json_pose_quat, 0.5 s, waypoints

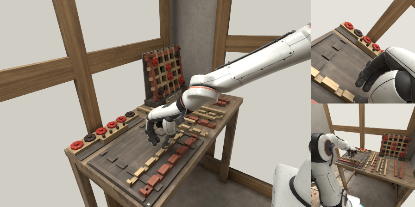R 595 150 77, 9 0 -100, 99 -6 9, 18, tips 21 47 175, 33 86 177, 9 87 177, -14 57 93, -30 56 84. Base. Camera 286 625 524, 50 -75 -44, -84 -53 -6
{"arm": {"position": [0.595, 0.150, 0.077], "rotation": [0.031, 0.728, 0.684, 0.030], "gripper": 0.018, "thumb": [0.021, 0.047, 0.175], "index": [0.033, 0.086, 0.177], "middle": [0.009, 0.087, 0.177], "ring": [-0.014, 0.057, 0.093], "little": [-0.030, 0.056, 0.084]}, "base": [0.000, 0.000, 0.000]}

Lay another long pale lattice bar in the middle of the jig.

{"arm": {"position": [0.608, 0.066, 0.083], "rotation": [0.019, 0.495, 0.868, 0.022], "thumb": [0.022, 0.046, 0.177], "index": [0.033, 0.086, 0.178], "middle": [0.009, 0.086, 0.178], "ring": [-0.014, 0.057, 0.094], "little": [-0.030, 0.055, 0.084]}}
